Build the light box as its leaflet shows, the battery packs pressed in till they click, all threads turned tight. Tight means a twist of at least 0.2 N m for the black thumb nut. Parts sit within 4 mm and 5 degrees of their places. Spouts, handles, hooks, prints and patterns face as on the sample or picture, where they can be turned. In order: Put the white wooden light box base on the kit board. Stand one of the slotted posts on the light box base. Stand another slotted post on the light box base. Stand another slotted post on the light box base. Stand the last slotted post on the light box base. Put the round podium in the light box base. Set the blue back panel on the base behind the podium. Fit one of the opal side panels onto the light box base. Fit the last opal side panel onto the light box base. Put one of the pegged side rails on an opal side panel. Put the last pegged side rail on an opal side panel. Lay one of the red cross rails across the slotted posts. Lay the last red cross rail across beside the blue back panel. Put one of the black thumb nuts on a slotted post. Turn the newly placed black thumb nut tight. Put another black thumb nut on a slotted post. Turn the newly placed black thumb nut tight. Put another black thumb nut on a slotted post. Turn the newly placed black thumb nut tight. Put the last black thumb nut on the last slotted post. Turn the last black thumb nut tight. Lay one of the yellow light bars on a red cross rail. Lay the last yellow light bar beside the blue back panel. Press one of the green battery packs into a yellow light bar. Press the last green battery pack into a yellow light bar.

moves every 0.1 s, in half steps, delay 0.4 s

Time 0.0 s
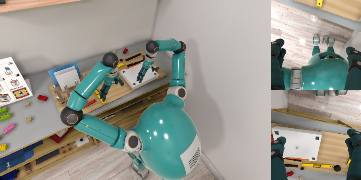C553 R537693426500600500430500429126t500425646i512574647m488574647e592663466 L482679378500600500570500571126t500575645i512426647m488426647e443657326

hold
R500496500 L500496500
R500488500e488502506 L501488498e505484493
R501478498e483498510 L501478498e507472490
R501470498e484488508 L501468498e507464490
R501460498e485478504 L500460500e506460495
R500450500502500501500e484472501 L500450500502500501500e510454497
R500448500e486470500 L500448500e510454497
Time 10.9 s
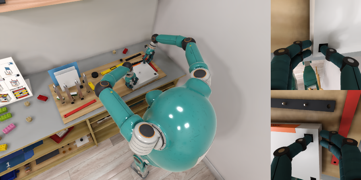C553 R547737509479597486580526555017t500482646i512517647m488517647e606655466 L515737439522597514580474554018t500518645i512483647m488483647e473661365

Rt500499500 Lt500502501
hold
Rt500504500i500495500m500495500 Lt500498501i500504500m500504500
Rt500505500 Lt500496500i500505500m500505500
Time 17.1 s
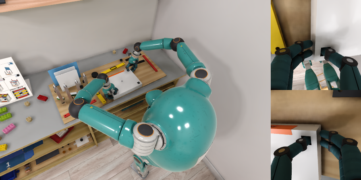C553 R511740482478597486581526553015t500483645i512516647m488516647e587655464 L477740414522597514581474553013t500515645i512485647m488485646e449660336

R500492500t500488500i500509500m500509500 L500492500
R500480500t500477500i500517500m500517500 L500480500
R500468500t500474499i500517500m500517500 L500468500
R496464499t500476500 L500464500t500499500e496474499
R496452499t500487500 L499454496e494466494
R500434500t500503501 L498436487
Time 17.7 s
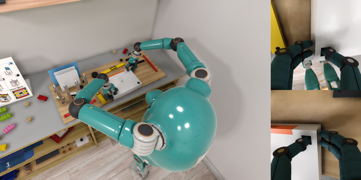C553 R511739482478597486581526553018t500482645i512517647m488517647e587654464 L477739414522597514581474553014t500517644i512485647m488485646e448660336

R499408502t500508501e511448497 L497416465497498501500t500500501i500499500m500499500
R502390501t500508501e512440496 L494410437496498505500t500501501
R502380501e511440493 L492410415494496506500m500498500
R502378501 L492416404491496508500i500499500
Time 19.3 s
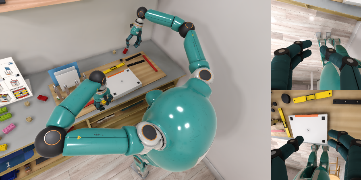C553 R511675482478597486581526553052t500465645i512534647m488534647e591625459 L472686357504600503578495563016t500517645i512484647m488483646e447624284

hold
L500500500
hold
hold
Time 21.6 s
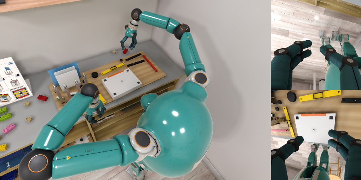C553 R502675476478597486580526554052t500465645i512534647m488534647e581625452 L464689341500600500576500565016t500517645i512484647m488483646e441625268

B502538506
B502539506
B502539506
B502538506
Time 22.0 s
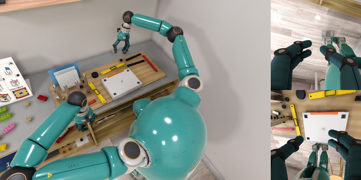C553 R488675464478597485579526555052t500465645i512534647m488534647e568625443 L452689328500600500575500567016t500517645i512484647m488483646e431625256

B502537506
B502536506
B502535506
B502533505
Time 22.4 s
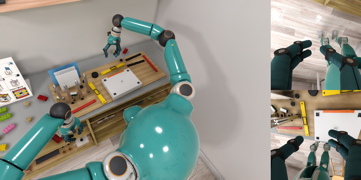C553 R475675453479597485578526556052t500465645i512534647m488534647e554625432 L442689316500600500574500568016t500517645i512484647m488483646e421625243

B502530505
B501527504
B501523504
B501520503
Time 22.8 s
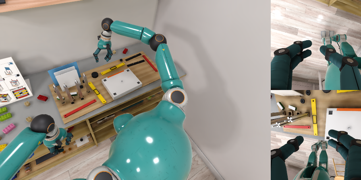C553 R460675439479597485577526558052t500465645i512534647m488534647e541625421 L429689302500600500572500569016t500517645i512484647m488483646e411625230

B501516503
B501512502
B501508501
hold
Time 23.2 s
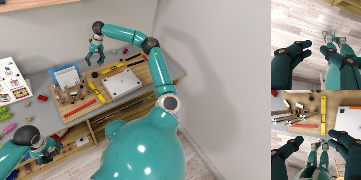C553 R450675429479597485577526559052t500465645i512534647m488534647e531625413 L421689292500600500571499570016t500517645i512484647m488483646e404625219

hold
hold
R501496498511500505500
R498496495523500508500
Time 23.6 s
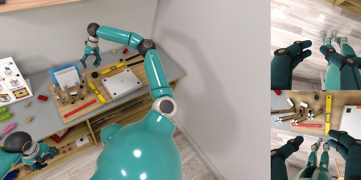C553 R445675425479597484576526559052t500465645i512534647m488534647e527625409 L417689287500600500571499571016t500517645i512484647m488483646e400625215

R502508486536498511500
R508526475548494516500
R508542466556492522500
R500546461555492524500
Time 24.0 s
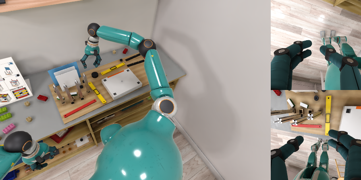C553 R445675425478597487576525560052t500465645i512534647m488534647e528624409 L417689288500600500571500571016t500517645i512484647m488483646e400625215

R493540465540494519500e512494498
R491528475523498512500e497490497
R492520483516500509500
R493522482514500508500e491530511
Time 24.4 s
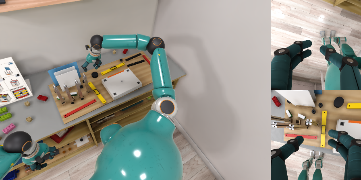C553 R445678422469594514573514567052t500465645i512534647m488534647e539621409 L417689288500600500571500571016t500517645i512484647m488483646e400625215

R491520481515500511500e495578526
R492522483515500511500e495612533
R491522485515502511500e491624527
R486526481517506512500e478642517
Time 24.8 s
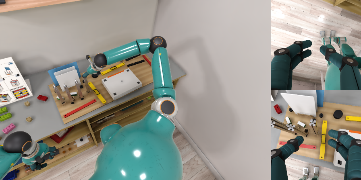C553 R444686416457582538570503572052t500465645i512534647m488534647e539620409 L417689288500600500571500571016t500517645i512484647m488483646e400625215

R482526477519510517500e467648501
R480532476519512517500e462640488
R478532475521510518500e459622478
R471538470524514519500e452622464
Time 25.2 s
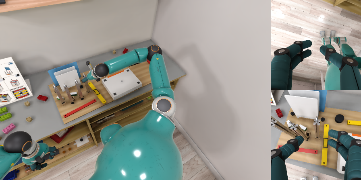C553 R442690413452574546570500572052t500465645i512534647m488534647e538640415 L417689288500600500571500571016t500517645i512484647m488483646e400625215

R460550461528520525500e435640439
R452552455531526529500e430642415
R459550458531524524500e443618415
R471532466529518519500e463580430
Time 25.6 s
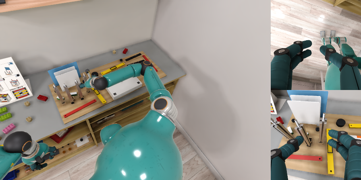C553 R438696408448561560575499566052t500465645i512534647m488534647e530669413 L417689288500600500571500571016t500517645i512484647m488483646e400625215

R490520478522510514500e483550453
R501508487514504508500e497528477
hold
R501502498502500501500
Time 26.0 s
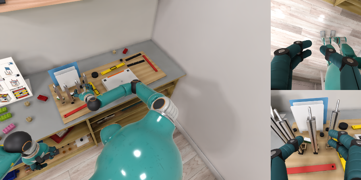C553 R429706400451538578585501553052t500465645i512534647m488534647e517696398 L417689288500600500571500571016t500517645i512484647m488483646e400625215

hold
R500500500
hold
hold
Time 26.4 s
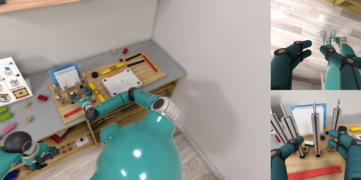C553 R428709397453526584587500549052t500465645i512534647m488534647e515704391 L417689288500600500571500571016t500517645i512484647m488483646e400625215

hold
R500502500
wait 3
R491504516501502498500t500506500i500494500m500494500e501508492
R485508530t500501500i500499500m500499500e506518487
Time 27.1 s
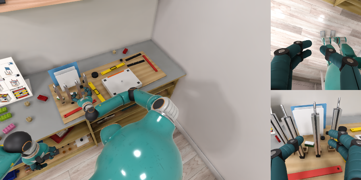C553 R428709397453526584587501549052t500465645i512534647m488534647e515704391 L417689288500600500571500571016t500517645i512484647m488483646e400625215

R483510534500502500500t500511497i500491498m500491498e507522483
R484510532502502501500t500503500i500497500m500497500e507522483
R486508529t500504500i500495500m500495500e504516486
R487508525t500502502i500497501m500497501e504510491
R489506521t500507499i500494499m500494499e503508493
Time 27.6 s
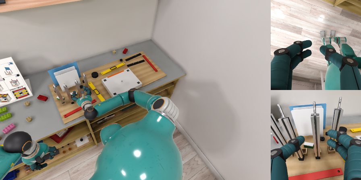C553 R427710400454526585588500548047t500468645i512531647m488531647e516706390 L417689287500600500571500571016t500517645i512484647m488483646e400625215

R489506519t500524491i500482494m500482494e501508492
Rt500506499i500495499m500495499
R498500504t500495502i500503501m500503501
Rt500489504i500507503m500507503
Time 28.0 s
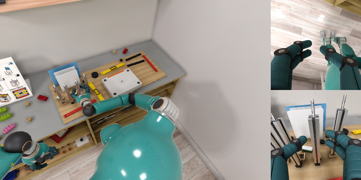C553 R424712406455525586588499547038t500472645i512527646m488527646e517709387 L417689288500600500571500571016t500517645i512484647m488483646e400625215

hold
R500500500t500497501i500502501m500502501
Rt500507500i500493500m500493500
Rt500506499i500496499m500496499
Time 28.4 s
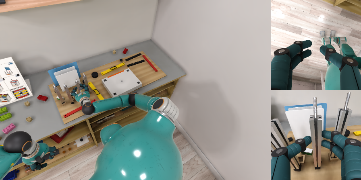C553 R422713409455525585588499547021t500481644i512520645m488520645e517710386 L417689288500600500571500571016t500517645i512484647m488483646e400625215

Rt500513496i500490497m500490497
Rt500505500i500495500m500495500
hold
Rt500504499i500497499m500497499
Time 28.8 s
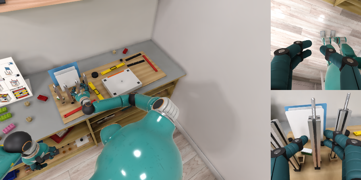C553 R422713409454525585588499547033t500474646i512524647m488524647e517710386 L417689288500600500571500571016t500517645i512484647m488483646e400625215

Rt500519491i500486494m500486494
Rt500530482i500477489m500477489
Rt500531481i500476488m500476488
Rt500531482i500474488m500474488
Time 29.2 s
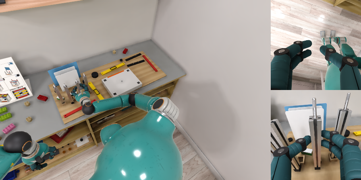C553 R422713409454525585588499547018t500483645i512517647m488517647e517710386 L417689288500600500571500571016t500517645i512484647m488483646e400625215

hold
hold
R500478500e496504494
R503454497e495510487
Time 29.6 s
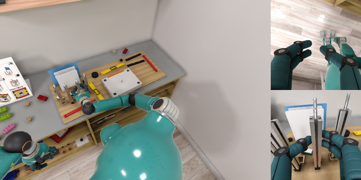C553 R422713409454525585588499547013t500486643i512516646m488516646e517710386 L417689288500600500571500571016t500517645i512484647m488483646e400625215

R523444488e505520478
R547446481e521534472
R579450488500498500500e548550464
R608458503e574546480
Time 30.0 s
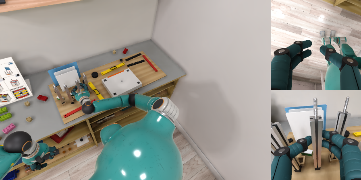C553 R422710409454525585588500547013t500486643i512516646m488516646e517711385 L417689288500600500571500571016t500517645i512484647m488483646e400625215

R621464524502498501500e595526508
R620470541502498501500e607506529
R616478554502498501500e617494533
R611480561e624484530
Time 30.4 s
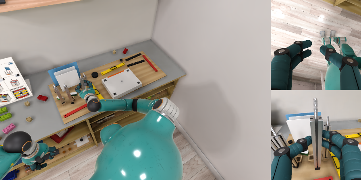C553 R435699406453526585588500548013t500486643i512516646m488516646e522718380 L417689287500600500571500571016t500517645i512484647m488483646e400625215

R608486568500498500500e634474523
R605486574499496502500e640464514
R600492580e640456504
R596496585502498501500e635450490
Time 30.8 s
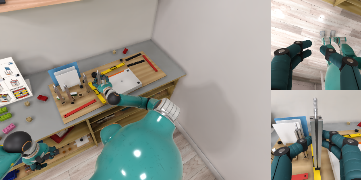C553 R460693415451525584586500550013t500486643i512516646m488516646e544720384 L417689288500600500571499571016t500517645i512484647m488483646e400625215

R592496590e623446481
R590504593500498500500e606446476
R583506601e586450476
R574512606500498500500e564454484
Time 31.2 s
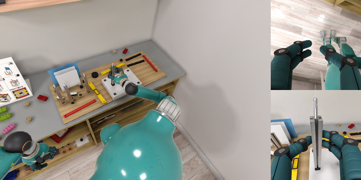C553 R482690431449525582585500552013t500486643i512516646m488516646e574713387 L417689288500600500571500571016t500517645i512484647m488483646e400625215

R559514606502498501500t500529483i500473487m500473487e539462495
R544524604502498501500e518468508
R526522592501498503500
R512526573
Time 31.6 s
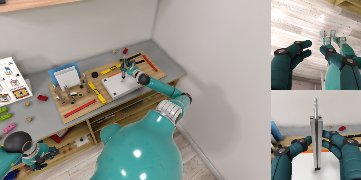C553 R500691452448525582584500554013t500486643i512516646m488516646e597701382 L417689287500600500571500571016t500517645i512484647m488483646e400625215

R500522550500500500500
R495514533
R494506515
hold
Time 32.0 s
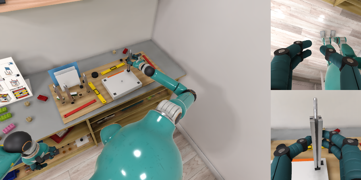C553 R509696473446524580583501556013t500486643i512516646m488516646e602694384 L417689288500600500571500571016t500517645i512484647m488483646e400625215

hold
hold
hold
hold
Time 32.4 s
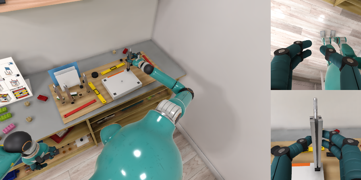C553 R508698479446524581583501556013t500486643i512516646m488516646e599694387 L417689288500600500571500571016t500517645i512484647m488483646e400625215

R496504498501506498500
R492506499502512494500
R488508497501514494500
R490506498502512496500
R496508498
R501512498
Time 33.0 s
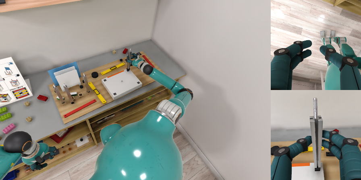C553 R508699479449524582585500553013t500486643i512516646m488516646e598695386 L417689288500600500571500571016t500517645i512484647m488483646e400625215

R501512498
R500512500
R500512500
R500512500
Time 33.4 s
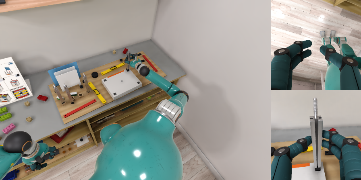C553 R506701479455525586588497547013t500486643i512516646m488516646e593701386 L417689288500600500571500571016t500517645i512484647m488483646e400625215

R500510500
R500510500e500500500
R500510500
R500512500
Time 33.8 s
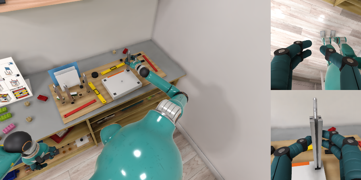C553 R506704478455525586588497547013t500486643i512516646m488516646e592703385 L417689288500600500571500571016t500517645i512484647m488483646e400625215

R499512497t500528484m500473486
R499508497
R500504500
hold
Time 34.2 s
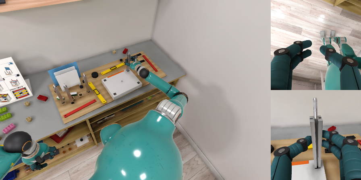C553 R506706479455525586588497547013t500486643i512516646m488516646e592703385 L417689288500600500571500571016t500517645i512484647m488483646e400625215

hold
Rt500522489i500479491m500479491
R501502498t500508497i500493498m500492498
Rt500499500i500501500m500501500
Rt500498500i500502500m500502500
Rt500497500i500503500m500503500
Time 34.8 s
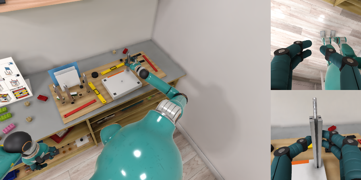C553 R506707478455524586588497547013t500486643i512516646m488516646e592705384 L417689287500600500571500571016t500517645i512484647m488483646e400625215

R502502501t500497500i500504500m500504500
Rt500497500
Rt500496500i500503500
Rt500496501i500502500m500502500
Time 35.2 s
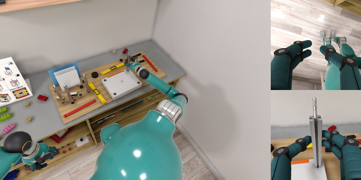C553 R506707478455525586588497547018t500483644i512518646m488519646e592705384 L417689288500600500571500571016t500517645i512484647m488483646e400625215

Rt500496501i500502500m500502500
R507496488t500488501i500510500m500510500
R518492473t500488500i500511500m500511500
R522482453t500490500
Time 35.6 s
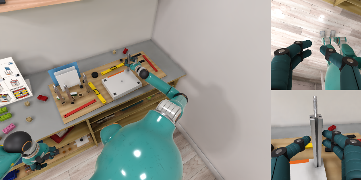C553 R507707478455525586588497547024t500480644i512521646m488522646e592705384 L417689288500600500571500571016t500517645i512484647m488483646e400625215

R518472438i500505500e535492474
R483466429e511500490
R436464427500498500500e470514513
R404468424497496501500e439530526
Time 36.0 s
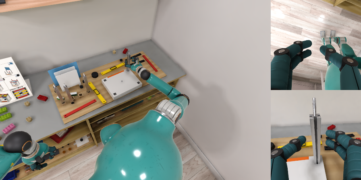C553 R509706474455525586588497547045t500468645i512530646m488531646e594705382 L417689288500600500571500571016t500517645i512484647m488483646e400625215

R396476423e421536527
R396486423500496500500e410540522
R397488421e403540517
R397498421499496502500e398538510
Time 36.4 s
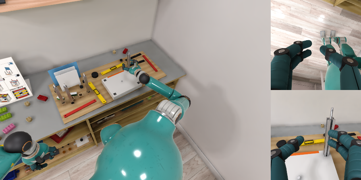C553 R502699459454525585588497548051t500466645i512533646m488533646e596705380 L417689287500600500571500571016t500517645i512484647m488483646e400625215

R397496421499494502500e392534504
R397504421e392532493
R397510421499496502500e392528484
R400516424499496502500e399524476
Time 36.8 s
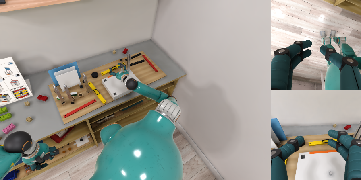C553 R480696442452525584587498550051t500466645i512533646m488534646e577714384 L417689288500600500571500571016t500517645i512484647m488483646e400625215

R405526427497494501500e410522470
R420530437e433518469
R438536452499496502500e454514469
R461536470e477510477
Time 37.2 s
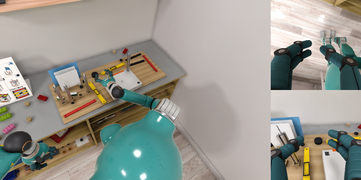C553 R457698425449525583585499552051t500466645i512533646m488534646e554720383 L417689288500600500571500571016t500517645i512484647m488483646e400624215

R478530484
R492520492
hold
hold
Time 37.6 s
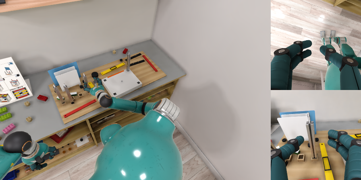C553 R442705413447525581584500555051t500466645i512533646m488534646e538725377 L417689288500600500571500571016t500517645i512484647m488483646e400625215

hold
R489508515501500498500t500501500i500499500m500499500
R480514526t500509500i500496500m500495500
R478514532501502498500
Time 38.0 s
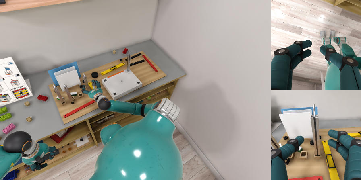C553 R440708412447525581584500555051t500466645i512533646m488534646e537726374 L417689288500600500571500571016t500517645i512484647m488483646e400625215

R478512530t500504500i500496500m500495500e486490512
R482512527501502498500t500503500i500496500m500495500e490490513
R483510523i500496500m500495500
R487508520i500496500
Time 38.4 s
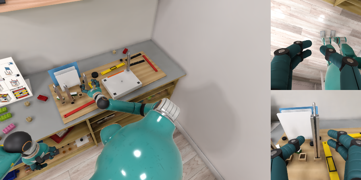C553 R438710415447525581584499555048t500467645i512533646m488533646e537725375 L417689287500600500571500571016t500517645i512484647m488483646e400625215

R488506517t500503500i500498500
R493504510t500514496i500490497m500490497
Rt500503500i500497500m500497500
Rt500497501i500499501m500501501
